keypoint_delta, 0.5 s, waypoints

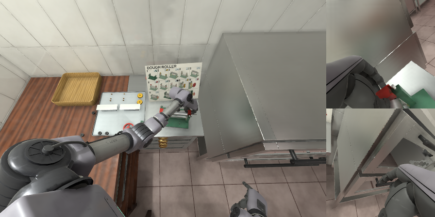R 368 721 -93, 0 100 0, 68 0 73, 72, tips 15 -12 123, 26 105 125, 5 44 75, -11 40 67, -27 37 61. L 186 801 382, 2 100 1, -100 2 9, 17, tips 16 -30 124, 22 -63 125, 5 -63 125, -12 -43 56, -28 -40 51. Base. Head 43 63. Camera 939, 0 89 45, 100 0 0

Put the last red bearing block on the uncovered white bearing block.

R508516500508500518492500482t500517503i499486503m500500498r500501497l500500498 L500500500504500500496500501t500501500i500499500m500499500r500500500l500500500 B500500500
